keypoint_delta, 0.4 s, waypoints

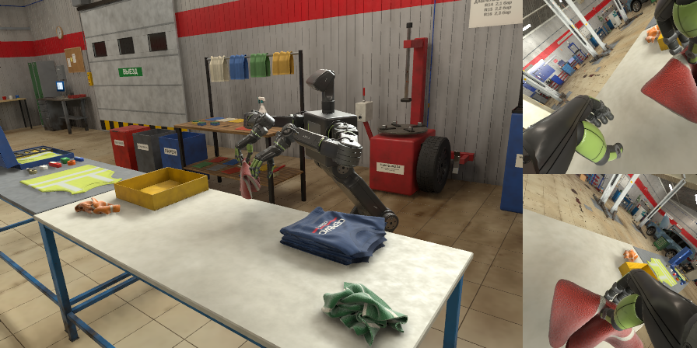R -116 475 1778, -9 100 0, -99 -9 -11, 7, tips 15 32 125, 22 55 127, 1 52 128, -13 49 123, -27 49 110. L -30 491 1599, -16 99 -4, 95 17 26, 44, tips 15 -17 124, 21 -77 125, 4 -77 125, -13 -77 122, -28 -80 109. Base. Camera 729, -2 29 96, 100 6 0

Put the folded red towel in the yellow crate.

R499500502495499499509501501t505540481i497476489m505485492r501498499 L500500501504500500495498499t500500500i500500500m500500499r500501500l500501500 B511408561
